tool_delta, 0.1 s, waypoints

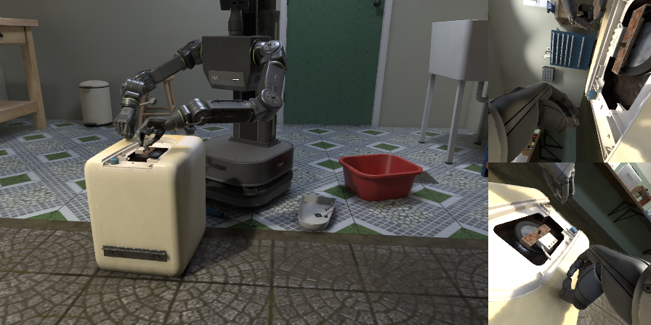R -419 368 1372, -1 100 -5, -15 -5 -99, 1, tips 15 28 91, 15 46 92, 5 37 54, -8 36 48, -18 34 44. L -312 328 1171, -44 68 -59, 89 40 -20, 2, tips 12 -32 105, 20 -47 105, 5 -47 105, -8 -34 55, -18 -33 50. Base. Camera 779, 0 31 95, 100 0 0

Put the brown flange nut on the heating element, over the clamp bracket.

R500500507499500500499t501505498i501496498m500500500r500499501l501499500 L500500500499501500501t500500500i500499501m500500500r500500500l500500500 B500500500
